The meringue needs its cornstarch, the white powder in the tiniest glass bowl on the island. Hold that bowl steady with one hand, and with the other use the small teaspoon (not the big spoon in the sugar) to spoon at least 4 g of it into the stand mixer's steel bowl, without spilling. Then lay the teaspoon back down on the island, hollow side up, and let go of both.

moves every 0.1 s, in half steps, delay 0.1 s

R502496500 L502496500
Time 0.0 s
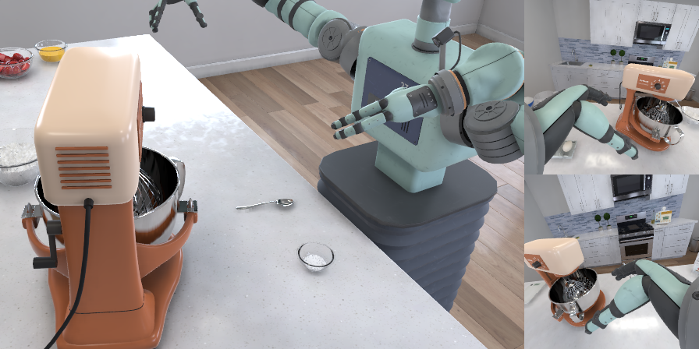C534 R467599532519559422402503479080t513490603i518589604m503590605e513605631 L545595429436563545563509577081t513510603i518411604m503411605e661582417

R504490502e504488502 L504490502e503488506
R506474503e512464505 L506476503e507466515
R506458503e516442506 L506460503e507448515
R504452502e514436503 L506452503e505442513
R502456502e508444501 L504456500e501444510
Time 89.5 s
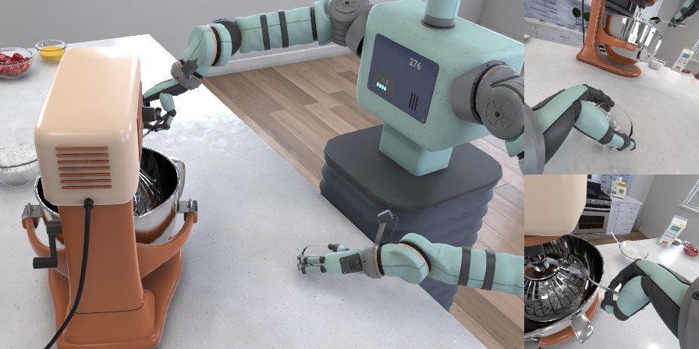C534 R459639486490588453406506533000t515531591i516543591m506537555e488619571 L545689460458550576586494551062t514502605i517426605m504427605e654654422

R502496502517506532500m500500498
R502496502517506532500t501504499i501496498m500500499
R502496502515506532500t500505498i501495497
R500496502515506532500
R500498502515506530500t500503499i500497498e508522477
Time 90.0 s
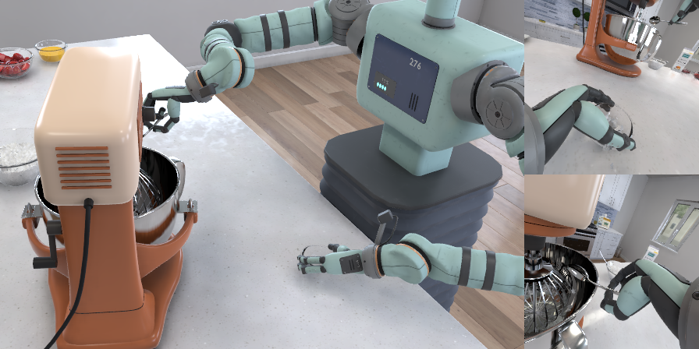C534 R458638486464587467410476536000t515532590i516543591m506537553e488619566 L545689460458550576586494551062t514502605i517426605m504427605e654654422

R502498502510504519500m500500501
Rt501504498i501496498
Ri501497498
Ri501496498
Rt501505498i501495497
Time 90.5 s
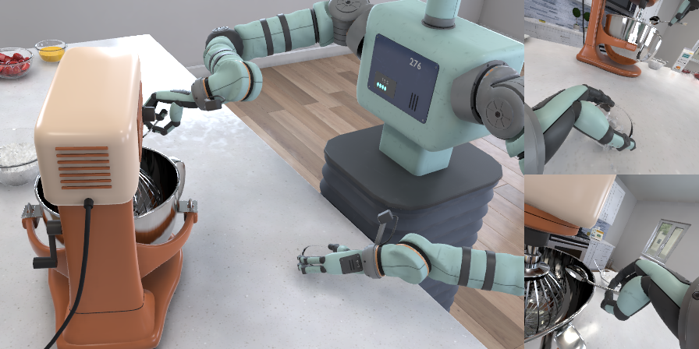C534 R458638486453584473414464537000t515532590i517543592m506538554e489622563 L545689460458550576586494551062t514502605i517426605m504427605e654654422

Rm500500499
hold
R503496510500498498500e501510508
R513490531505492492500e501522528
R521486556509486487500e499516550
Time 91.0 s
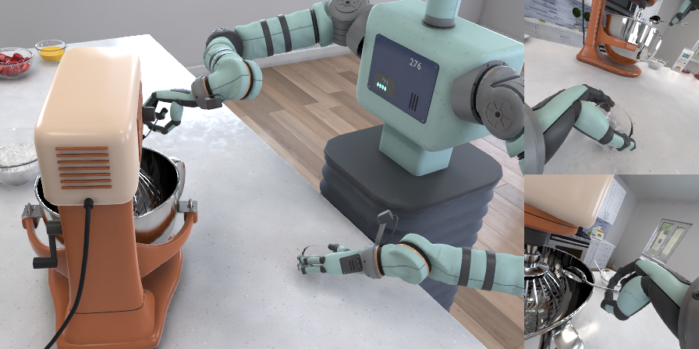C534 R459638489456586473412466534000t515532590i517542591m506538553e490624566 L545689460458550576586494551062t514502605i517426605m504427605e654654422

R527484573512484481500e496500568
R531492579510484477500t501506497i500494496
R533522571498488476500t501507497i500493496
R532550561489496473500
R531568549483502472500
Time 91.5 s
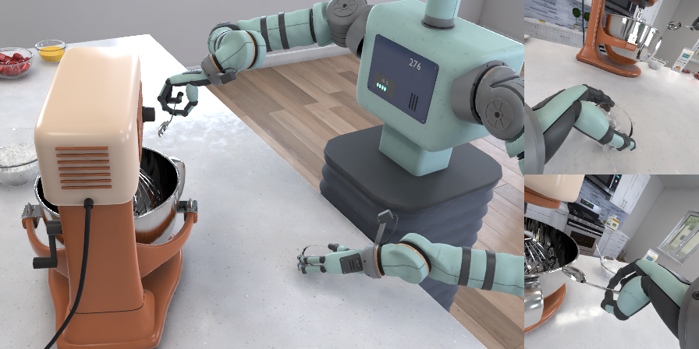C534 R468642507478593470404484522000t515532590i517542591m506538553e491626586 L545689460458550576586494551062t514501605i517426605m504427605e654654422

R530578541476506474500t502507497
R529582537474508475500i501494496
R529582537476506476500
R529582537476506474500t502505498i501495497m500500499
R529582537476506474500t501504498
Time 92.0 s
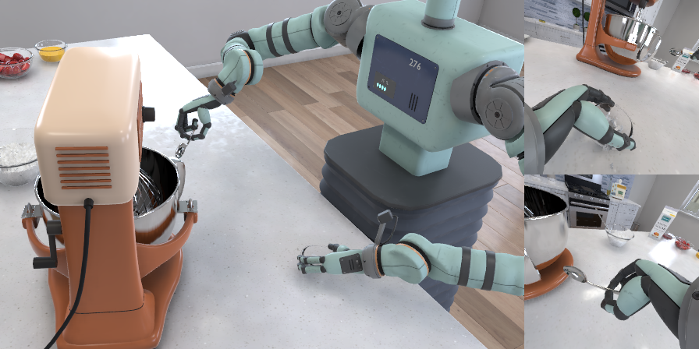C534 R475662516496588452405510528000t515532590i517542592m506538553e499637601 L545689460458550576586494551062t514501605i517426605m504427605e654654422

R527580535476508478500i500496497
R525576531480506480500t501503499i500497498m500500501
R518568522485504485500m500500502
R511560513491502491500
R505552507i500497498m500500502
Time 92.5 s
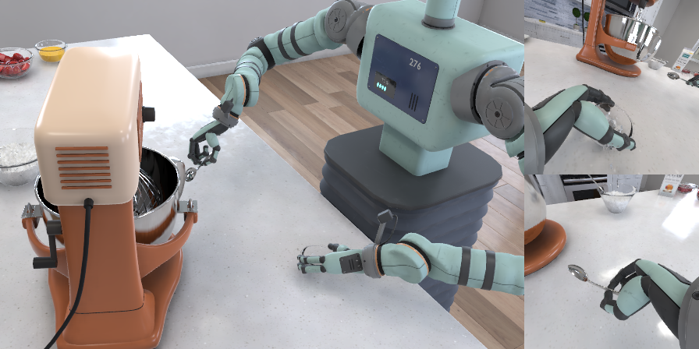C534 R481685523508577436410534529000t516531591i517543592m506537554e515646617 L545689460458550576586494551062t514501605i517426605m504427605e654654422

R504544502
R502538500
R502530500
R502518500
R502510500
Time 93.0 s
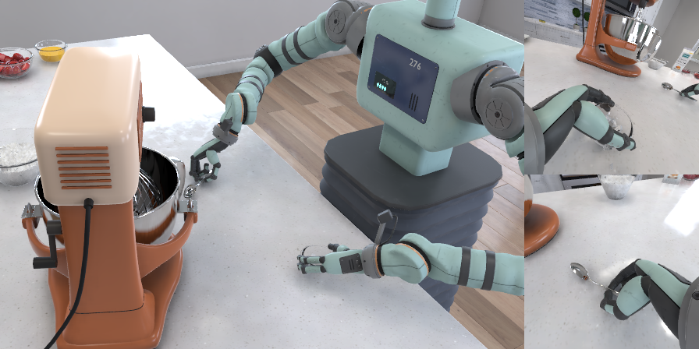C534 R482695523509576436410534528000t516532591i516543592m506537555e519651617 L545689460458550576586494551062t514501605i517426605m504427605e654654422

hold
hold
hold
hold
R502496500498500500500
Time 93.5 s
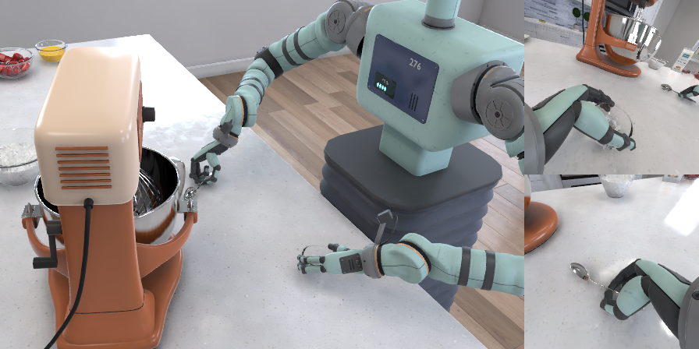C534 R482696523509577436410534528000t516532591i516543592m506537555e519651616 L545689460458550576586494551062t514501605i517426605m504427605e654654422

hold
hold
Rt500502499i500498499
Rt500501500i500499500
Rt500499500i500501500
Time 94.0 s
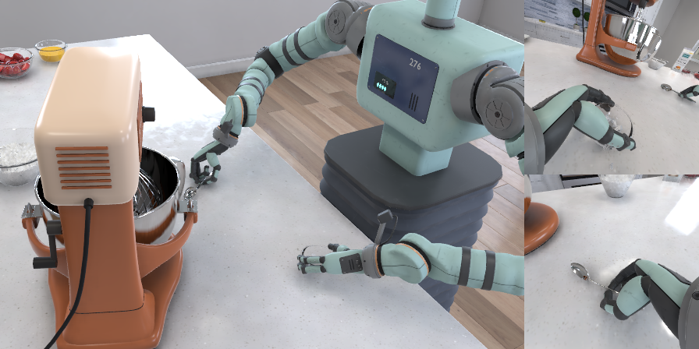C534 R482696523509576436410534528000t516531591i516543592m506537555e519651616 L545689460458550576586494551062t514501605i517426605m504427605e654654422

Rt500498500i500501500
Rt500498500i500502500
Rt500497500i499503500
Rt500493499i499510499m500500502
Ri498511499m500499504
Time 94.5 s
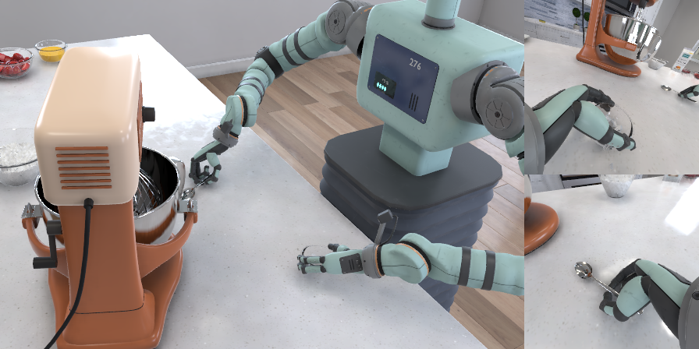C534 R482696523509576436410534528000t515529591i516546592m506537555e519651616 L545689460458550576586494551062t514501605i517426605m504427605e654654422

Rt499497499i498511499m500500503
R500498500i499509500m500500505
Ri499507501
hold
Rm499500502
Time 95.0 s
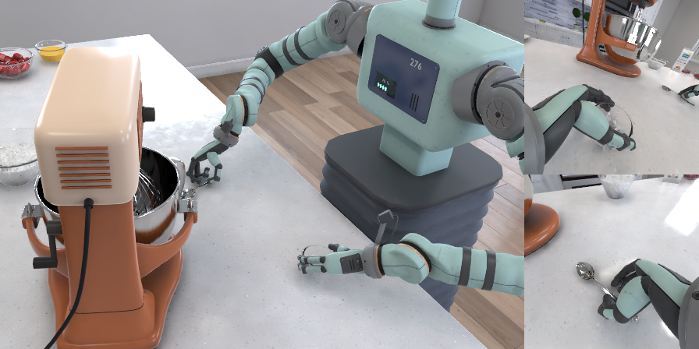C534 R482695523508576436410534528009t515525590i515556590m506537561e519651616 L545689460458550576586494551062t514501605i517426605m504427605e654654422

Ri499503502
hold
R500496502 Lt499497500m499501500
R500484502i499502502e490488501 Lt500499500i500501500m500501500
R500468502 Lt500501500i500499500m500499500
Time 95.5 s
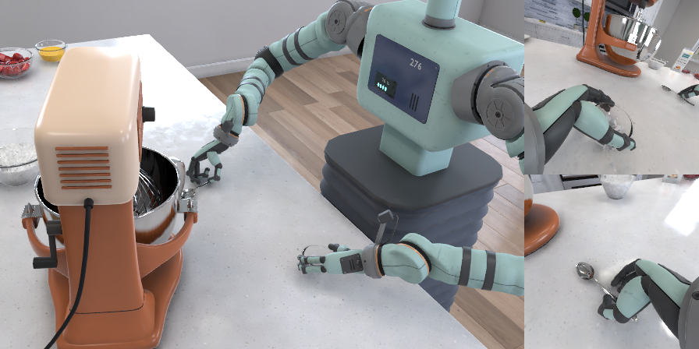C534 R482694523509576436410534528010t514524590i514558592m505537562e518650617 L545689460458550576586494551063t514502605i517426605m504427605e654655422

R504452504i500497500 Lt500502500i500498500m500498500
R509440509i501496499 Lt500502500i500497500m500497500
R512428519 Lt500502500i500497500m500497500
R518424526 Lt500505499i500491500m500490500
R518430526 Lt499505499i500490500m500486500
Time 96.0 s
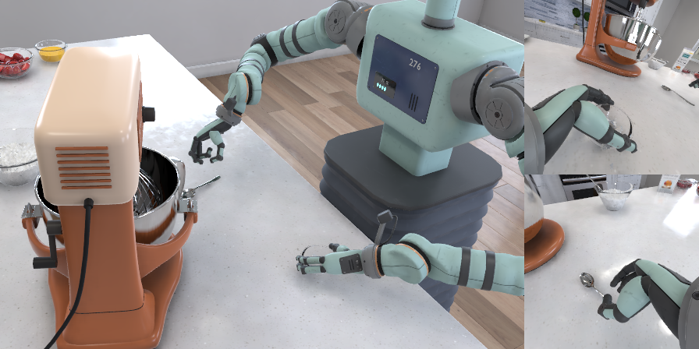C534 R484678527508576436410534528009t514524590i515555592m505537562e515641622 L545689460458550576586494551071t514506605i517422605m504422605e654655422

R514444521i500499500 L502494500t499505499i500489499
R507470511 L505484494
L507474489
L512464481
L516456475
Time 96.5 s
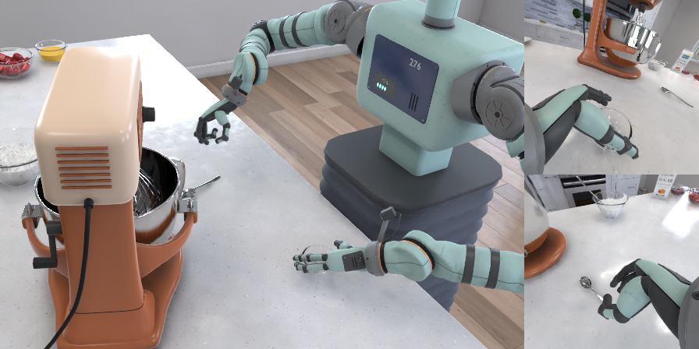C534 R486671530509576436410534528008t514525590i515554592m505537562e514636624 L546684457458550576586494551081t513510603i517411604m504411605e655651419

L521446466
L524438458
L526436456
L526440458
L522448464
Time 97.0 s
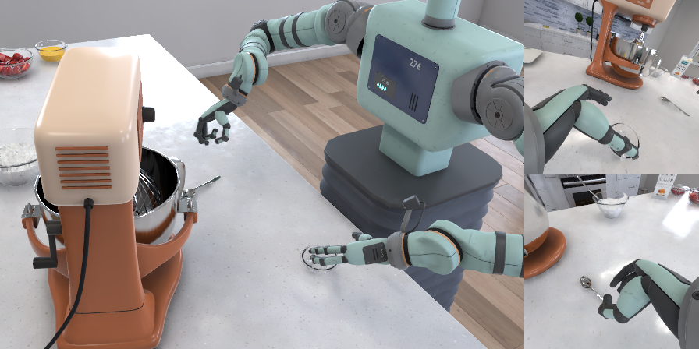C534 R486671529509576436410534528008t514525590i515554592m505537562e514636624 L552670447458550576586494551081t513510603i517411604m504411605e659633411

L517460473
L509478487
hold
hold
hold
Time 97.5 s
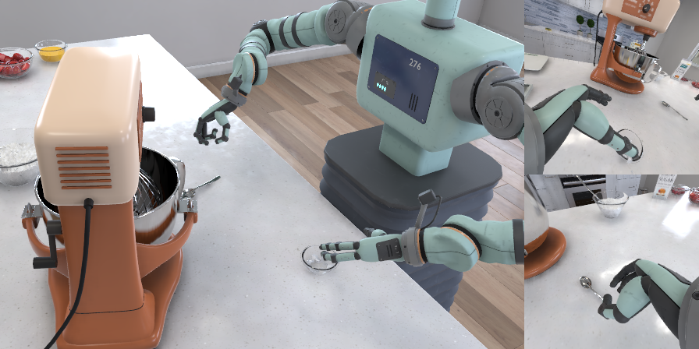C534 R486671529509576436410534528008t514525590i515554592m505537562e514636624 L554664442458550576586494551081t513510603i517411604m504411605e659614406

hold
hold
hold
hold
hold
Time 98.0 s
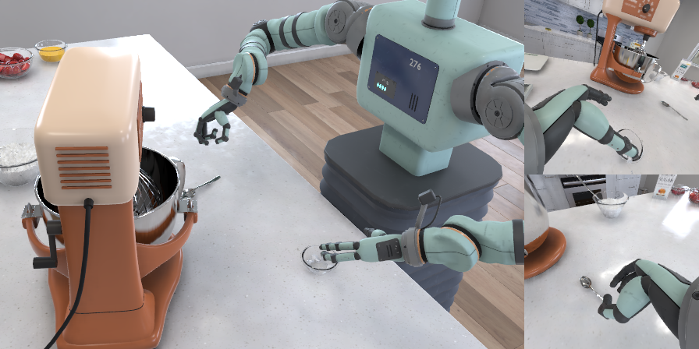C534 R486671529509576436410534528008t514525590i515554592m505537562e514636624 L554664442458550576586494551081t513510603i517411604m504411605e659615406

hold
hold
hold
hold
hold
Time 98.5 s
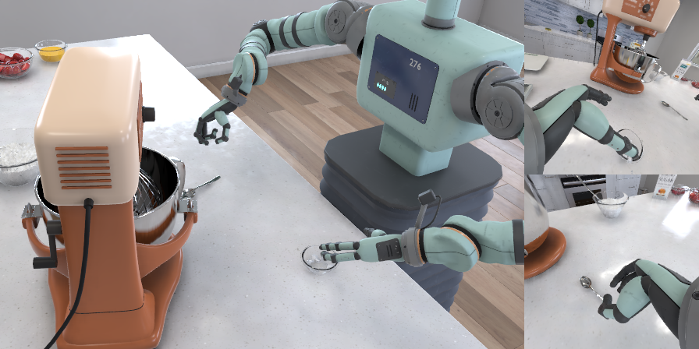C534 R486671529509576436410534528008t514525590i515554592m505537562e514636624 L554664442458550576586494551081t513510603i517411604m504411605e659615406

hold
hold
